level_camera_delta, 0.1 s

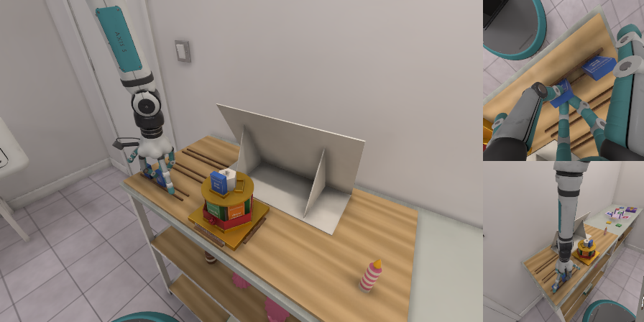R -284 429 587, -12 99 8, 60 1 80, 14, tips 0 -14 147, 108 -35 133, 9 13 146, -8 13 147, -107 -35 134. Base. Camera 497, -1 55 83, 100 2 0

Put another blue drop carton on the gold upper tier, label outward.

R500489499500500500486t500509495i494502505m497494497r504492496l506502505 B500500500
